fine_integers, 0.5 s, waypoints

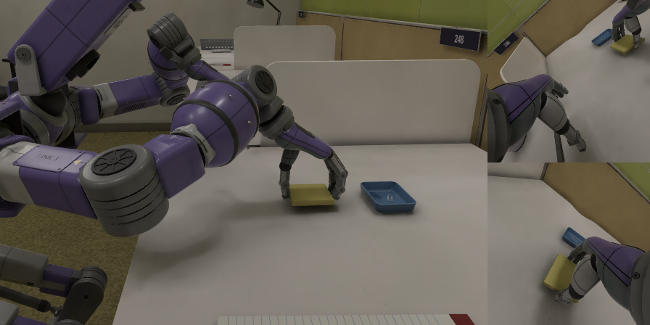R 684 -148 28, 4 0 -100, 100 0 4, 71, tips 15 5 125, 21 90 125, 4 91 125, -13 90 122. L 517 123 99, 0 0 -100, -100 0 0, 96, tips 15 12 123, 21 -106 124, 4 -106 125, -13 -107 122. Camera 507 -942 361, 7 94 -33, 100 -7 0
68405,-14821,2845,21963,22031,444,7092,1538,452,12466,2097,9024,12545,371,9064,12538,-1262,9020,12155,51731,12328,9947,-22216,22211,-50,9600,1510,1203,12308,2106,-10569,12422,400,-10623,12529,-1251,-10688,12155

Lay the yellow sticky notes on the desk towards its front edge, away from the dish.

68375,-14806,1488,22060,22124,256,5626,1565,2478,12370,2085,8040,12598,386,8375,12446,-1243,8784,12163,51728,12328,9949,-22215,22211,-51,9600,1510,1202,12308,2106,-10569,12422,400,-10623,12529,-1251,-10688,12155
